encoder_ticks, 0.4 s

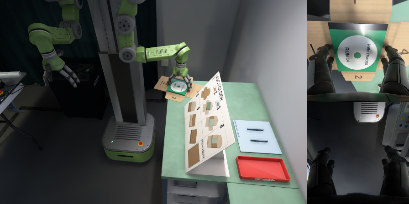R joints -6 -56 89 84 107 163 23, 349 -170 1073, 0 0 -100, 0 100 0, 126, tips 18 -74 147, 18 74 147, -18 74 147, -18 -74 147. L joints 99 -26 12 109 141 116 -66, 46 420 842, 0 0 -100, 31 95 0, 126, tips 18 74 147, 18 -74 147, -18 -74 147, -18 74 146. Torso joints 842. Base. Camera 1059 400 1677, -70 -11 -70, -12 99 -4
1981,1411,3065,3008,3263,3901,2306,126,18,-74,147,18,74,147,-18,74,147,-18,-74,147,3173,1747,2188,3284,3657,3370,1302,126,18,74,147,18,-74,147,-18,-74,147,-18,74,146,842,0,0,2048

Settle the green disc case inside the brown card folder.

1980,1412,3065,3008,3263,3901,2307,126,18,-74,147,18,74,147,-18,74,147,-18,-74,147,3173,1750,2177,3274,3671,3343,1317,126,18,72,147,18,-73,147,-18,-73,147,-18,73,147,842,0,0,2048
